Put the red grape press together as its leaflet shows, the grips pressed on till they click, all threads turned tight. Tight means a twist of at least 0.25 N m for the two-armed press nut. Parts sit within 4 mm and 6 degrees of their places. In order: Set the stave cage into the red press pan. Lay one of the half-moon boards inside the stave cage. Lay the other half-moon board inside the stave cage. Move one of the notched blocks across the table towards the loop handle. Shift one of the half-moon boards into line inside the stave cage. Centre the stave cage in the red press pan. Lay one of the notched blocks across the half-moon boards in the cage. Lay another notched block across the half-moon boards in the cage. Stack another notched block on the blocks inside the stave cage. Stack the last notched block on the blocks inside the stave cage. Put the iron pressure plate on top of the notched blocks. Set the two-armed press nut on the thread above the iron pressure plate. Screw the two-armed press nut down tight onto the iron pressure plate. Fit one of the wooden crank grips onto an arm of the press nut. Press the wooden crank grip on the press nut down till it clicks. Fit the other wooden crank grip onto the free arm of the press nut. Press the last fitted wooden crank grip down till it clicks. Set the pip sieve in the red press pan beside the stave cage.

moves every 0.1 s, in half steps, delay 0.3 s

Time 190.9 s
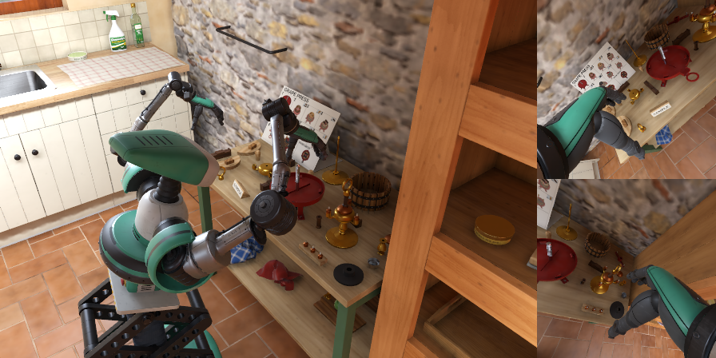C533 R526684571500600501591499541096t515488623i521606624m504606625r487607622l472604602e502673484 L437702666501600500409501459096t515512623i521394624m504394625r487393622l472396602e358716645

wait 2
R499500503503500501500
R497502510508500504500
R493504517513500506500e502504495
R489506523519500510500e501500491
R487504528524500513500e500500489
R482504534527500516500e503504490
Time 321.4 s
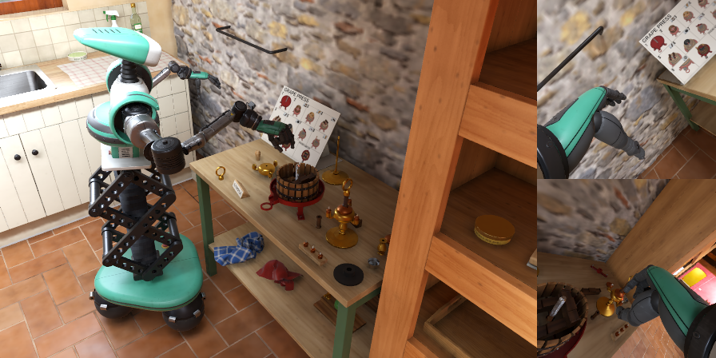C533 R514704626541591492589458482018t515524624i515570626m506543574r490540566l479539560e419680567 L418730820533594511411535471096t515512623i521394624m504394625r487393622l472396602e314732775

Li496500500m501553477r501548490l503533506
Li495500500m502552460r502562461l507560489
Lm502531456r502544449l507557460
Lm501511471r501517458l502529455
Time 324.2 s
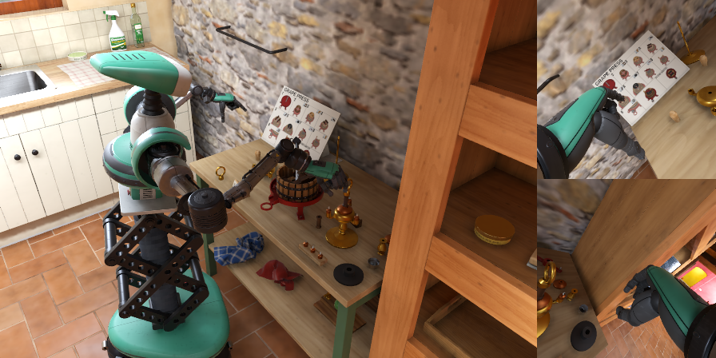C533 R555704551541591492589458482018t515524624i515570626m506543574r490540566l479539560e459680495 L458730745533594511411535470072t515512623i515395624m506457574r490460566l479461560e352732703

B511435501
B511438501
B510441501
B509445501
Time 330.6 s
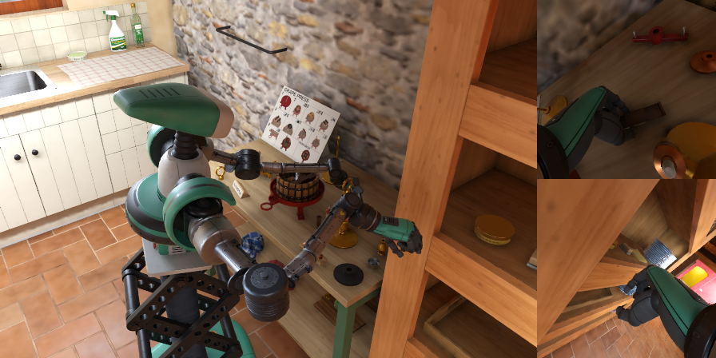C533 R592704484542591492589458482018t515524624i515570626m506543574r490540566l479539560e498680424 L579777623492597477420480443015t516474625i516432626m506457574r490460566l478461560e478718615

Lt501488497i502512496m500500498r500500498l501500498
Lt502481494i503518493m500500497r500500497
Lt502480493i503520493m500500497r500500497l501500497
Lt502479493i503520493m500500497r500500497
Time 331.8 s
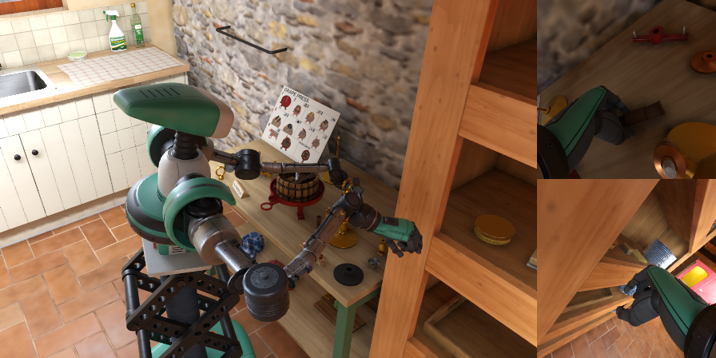C533 R593704484542591492589458482018t515524624i515570626m506543574r490540566l479539560e498680424 L579777623492597477420480443011t515471624i516435625m506456566r490460559l479461554e478718615

L476414547500528500500t502480494m500499499r499499499l500499499
L464412572500544500500e473482567
L458418585499554498500e473472567
L452420587499558498500m500499499r500499499l500499499e473468561
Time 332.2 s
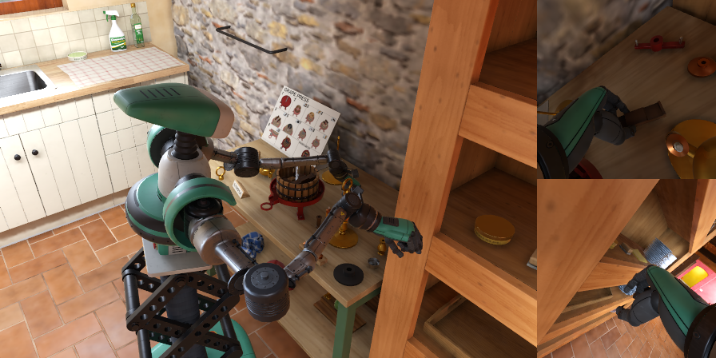C533 R593704484541591492589458482018t515524624i515570626m506543574r490540566l479539560e498680424 L577767627490597478417480449011t515471624i516435625m506456564r490459557l479460552e477718619

L448414580501560497500
L437414569499560498500
L427414558499560498500
L418416544499560498500
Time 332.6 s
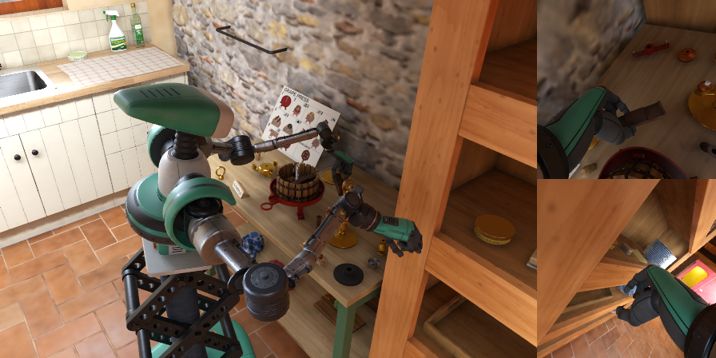C533 R593704484541591492589458482018t515524624i515570626m506543574r490540566l479539560e498680424 L566747646483597485402482490011t516471624i516435625m506455563r490458556l478458551e470711635

L409416532497558499500
L401420520497558499500
L398436512497558499500
L405484508496556499500
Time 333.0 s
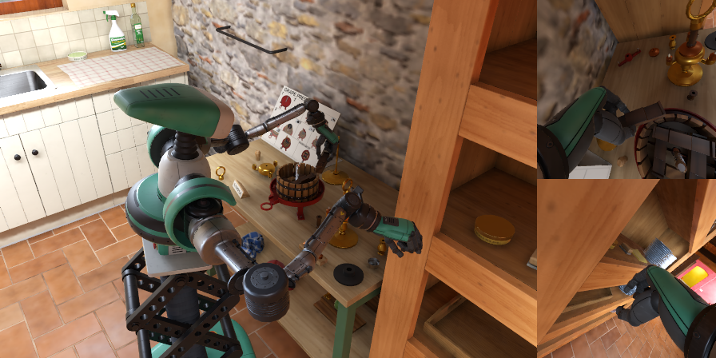C533 R593704484542591492589458482018t515524624i515570626m506543574r490540566l479539560e498680424 L549729656481598493407484533011t516471624i516435625m506455562r490458556l478458551e463705644

L417534506496550501500e442510527
L451562505499532503500e454512518
L482564502499516503500
L497542499
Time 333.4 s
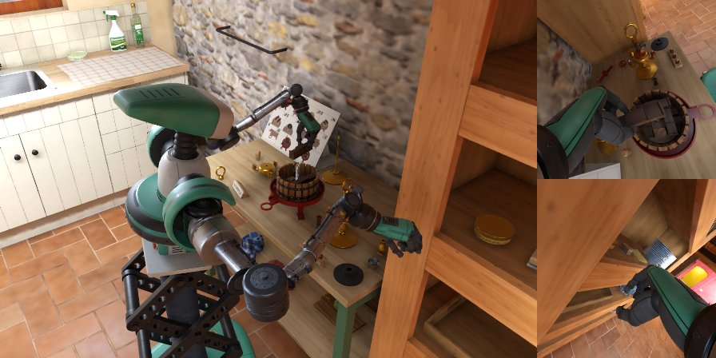C533 R592704484542591492589458482018t515524624i515570626m506543574r490540566l479539560e498680424 L531722658482598499425487564011t516471624i516435625m506455562r490458556l478458551e455705649

L501514497
hold
hold
hold
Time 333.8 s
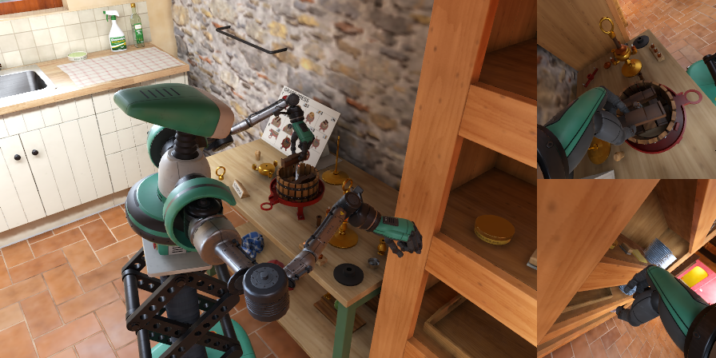C533 R593704484541591492589458482018t515524624i515570626m506543574r490540566l479539560e498680424 L527733659481598501433486572011t516471624i516435625m506455562r490458556l478458551e448708651

hold
hold
L497504497496498499500
L494510496491496499500
L495522498493496498500
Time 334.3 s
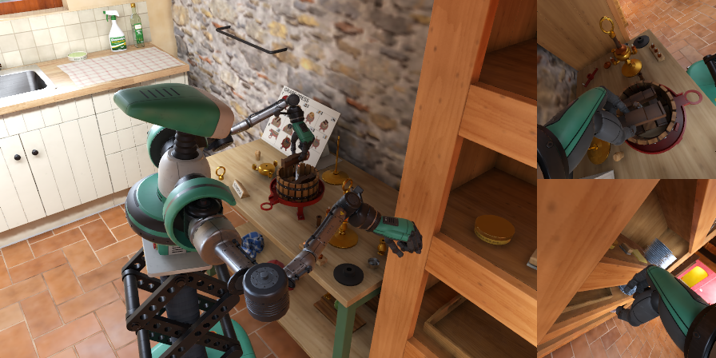C533 R592704484542591492589458482018t515524624i515570626m506543574r490540566l479539560e498680424 L527733659481598501432486572011t516471624i516435625m506455562r490458556l478458551e449708651

L497534499
L498538501
L500536500
L498532501
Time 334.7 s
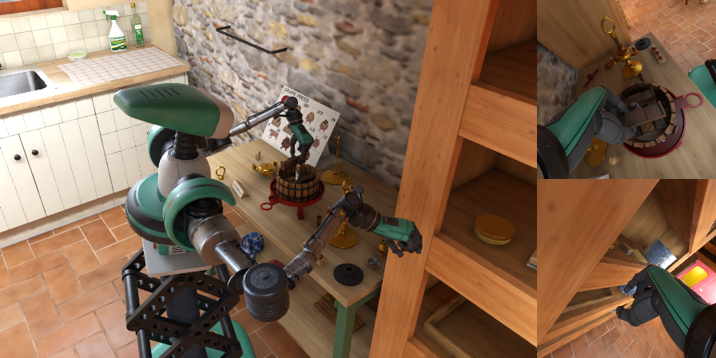C533 R592704484542591492589458482018t515524624i515570626m506543574r490540566l479539560e498680424 L526738658482598496431490571011t516471624i516435625m506455562r490458556l478458551e446711651

L496528501
L495524504
L495518504
L496512501
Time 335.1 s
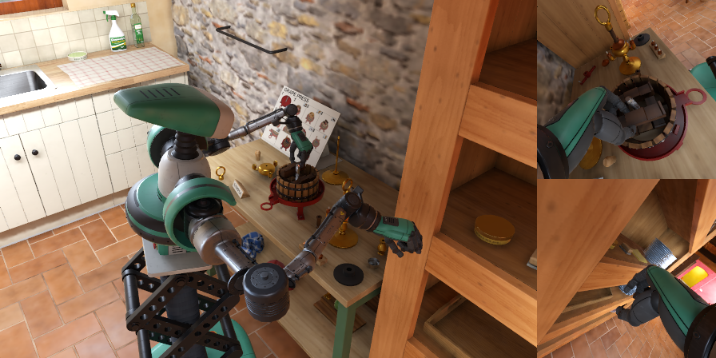C533 R593704484541591492589458482018t515524624i515570626m506543574r490540566l479539560e498680424 L526744658482598496431490571011t516471624i516435625m506455562r490458556l478458551e446713650

L500506500
L500502500
hold
hold
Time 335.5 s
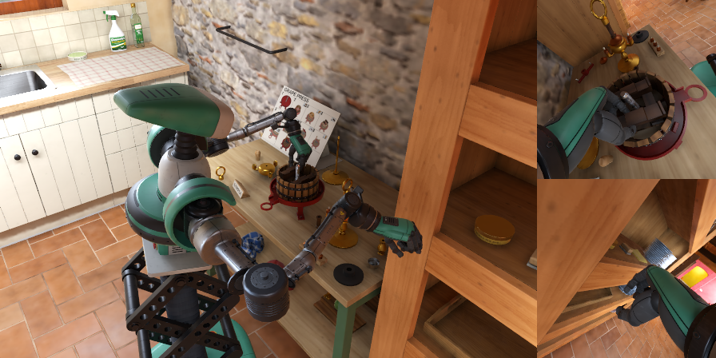C533 R592704484542591492589458482018t515524624i515570626m506543574r490540566l479539560e498680424 L525748659482598496431490571011t516471624i516435625m506455562r490458556l478458551e444714650

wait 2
L500498500499500503500
L502500499497500503500
L502504499499500503500
L500508500
L500508500
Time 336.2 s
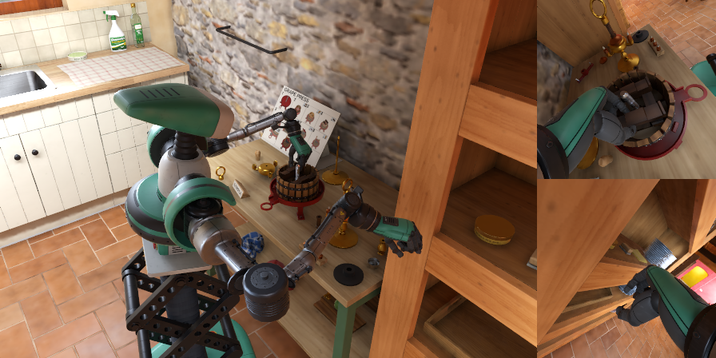C533 R592704484542591492589458482018t515524624i515570626m506543574r490540566l479539560e498680424 L525748659481598496431490571011t516471624i516435625m506455562r490458556l478458551e445714650

L500508500
L498506501
L498504501
hold
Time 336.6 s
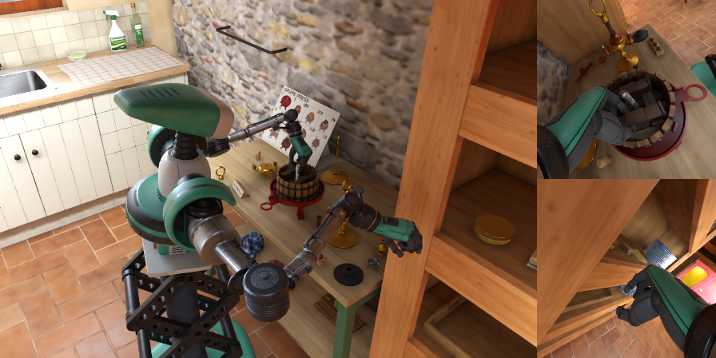C533 R592704484542591492589458482018t515524624i515570626m506543574r490540566l479539560e498680424 L526750659480598496431489571011t516471624i516435625m506455562r490458556l478458551e446714649

hold
hold
L500502500t501490497i501510497
Lt499500500i500501500
Lt500501500i500499500
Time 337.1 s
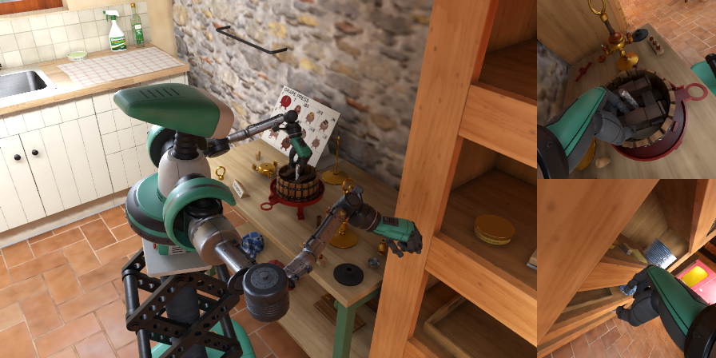C533 R592704484542591492589458482018t515524624i515570626m506543574r490540566l479539560e498680424 L525751659480598496431489571011t516471624i516435625m506455562r490458556l478458551e445714649

Lt500502500i500499500
Lt500502500i500498500
Lt500502500i500498500
Lt500502500
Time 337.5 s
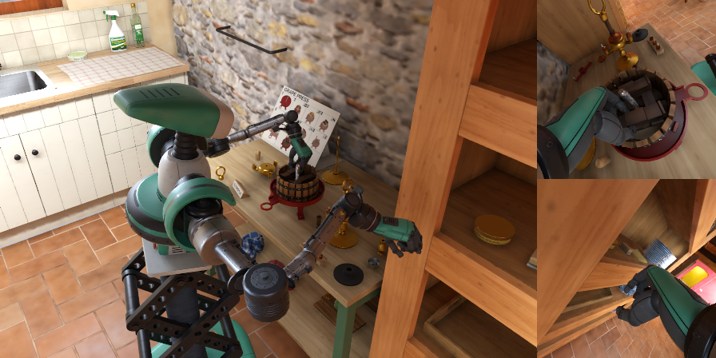C533 R592704484542591492589458482018t515524624i515570626m506543574r490540566l479539560e498680424 L526751659480598496431489571014t515473624i516433626m506455562r490458556l478458551e445714649

Li500499500m500501504r500500503l500501503
L499488498m500502507r500501504
L500472500m500501508r500502508l501502506
L500448500m500500506l500501503
L500424500m500500505l500500503
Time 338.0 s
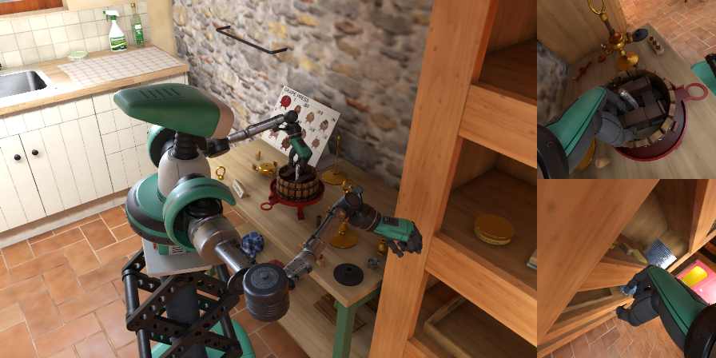C533 R592704484542591492589458482018t515524624i515570626m506543574r490540566l479539560e498680424 L525751659480598496431489571017t515475624i516431626m506456565r490458558l478459552e445715649

L500416500m500500502r500500502l500500502
L500426500m500500502r500500502
L500450500
L500476500l501500501
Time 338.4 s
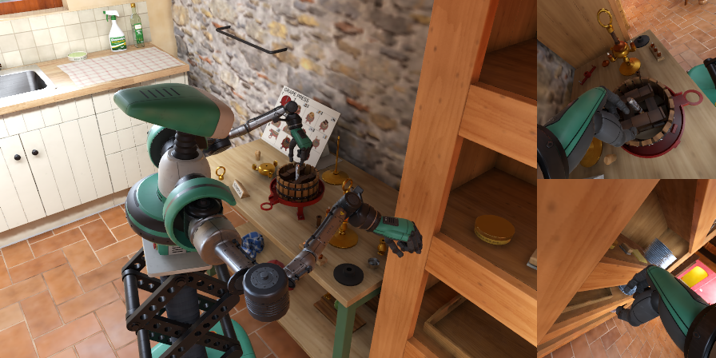C533 R592704484542591492589458482018t515524624i515570626m506543574r490540566l479539560e498680424 L525736659480598496431489571017t515476624i516431626m506457573r490460565l478460557e447710651

hold
hold
Ll500501501
Lt500501500i499498500m500500501
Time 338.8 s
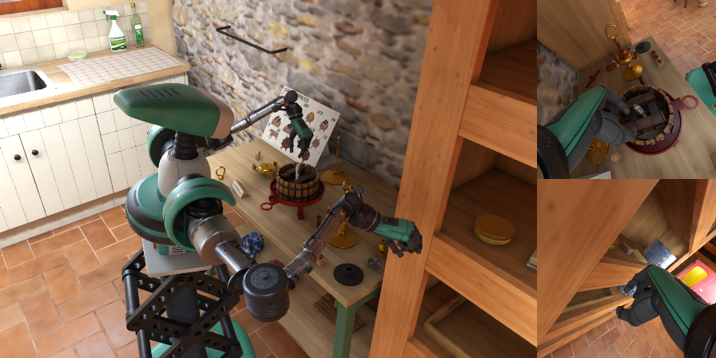C533 R592704484542591492589458482018t515524624i515570626m506543574r490540566l479539560e498680424 L525729659480598496431489571017t515476624i516431626m506457574r490460566l479460559e449708651

Lt500509502i500489502m499499512
Lt500521502i502477502m498487534
Lt500530500i506471499m498459547
Lt500527497i505477497m500446538
Li506486496m502452516
Li504493498m502472502
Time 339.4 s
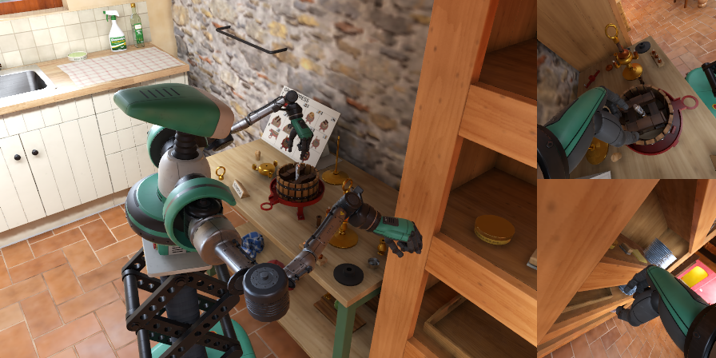C533 R592704484542591492589458482018t515524624i515570626m506543574r490540566l479539560e498680424 L525729659480598496431489571043t515490626i516413628m505452599r490460566l478461559e449708651

Lt500503499
hold
hold
L499492473t500490501i500506501m500506500
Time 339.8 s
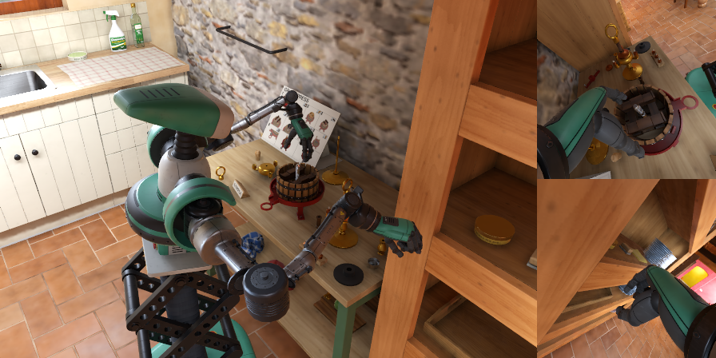C533 R592704484542591492589458482018t515524624i515570626m506543574r490540566l479539560e498680424 L525729659480598496431489571096t515511623i523394624m506396626r490460566l478461559e449708651

L498484441500498500500t500484501i500511501m500511500
L500478415501494497500t500485501i500512501m500512500
L499474401501492496500t500488500i500512500m500512500
L499474394501492496500i500512500m500512500
